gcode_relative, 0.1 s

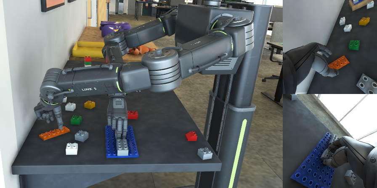R 413 164 22, 1 1 -100, 13 99 1, 25, tips 12 19 104, 19 57 105, 4 57 104, -9 36 47, -19 35 43. L 620 96 43, -18 -11 -98, -50 86 0, 52, tips 13 -7 104, 20 -72 105, 6 -71 105, -8 -34 55, -18 -33 50. Base. Camera 606 955 465, -29 -89 -35, -96 28 7

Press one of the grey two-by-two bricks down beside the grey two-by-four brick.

T1 G91 G1 X0.0 Y0.0 Z0.0 A0.0 B0.0 C0.0 S10.0
T2 G91 G1 X0.0 Y0.0 Z0.0 A0.0 B0.0 C0.0 S54.5
T2 M100 (thumb) 0.0 6.1 -0.9
T2 M100 (index) -1.6 -5.4 -0.8
T2 M100 (middle) -0.1 12.6 -15.2
